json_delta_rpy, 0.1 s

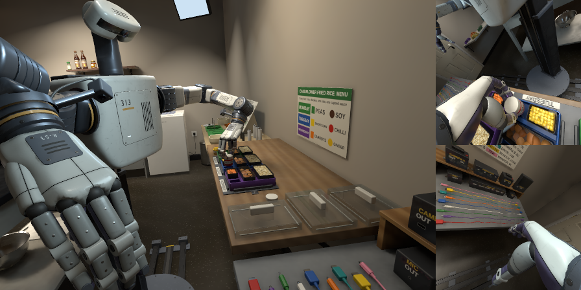R 440 -420 231, 0 0 -100, 98 -18 0, 96, tips 15 -12 123, 21 106 124, 4 106 125, -13 107 122, -28 104 102. L 303 312 91, -3 -1 -100, 26 97 -1, 34, tips 14 -22 124, 24 -71 125, 5 -70 125, -10 -43 56, -22 -42 51. Base. Camera 655 -561 400, -40 88 -27, 92 40 -7

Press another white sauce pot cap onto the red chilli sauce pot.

{"left": {"position": {"x": -0.1, "y": 0.0, "z": -7.9}, "rotation": {"roll": -0.1, "pitch": 0.2, "yaw": 0.0}, "grip": 0.19}}
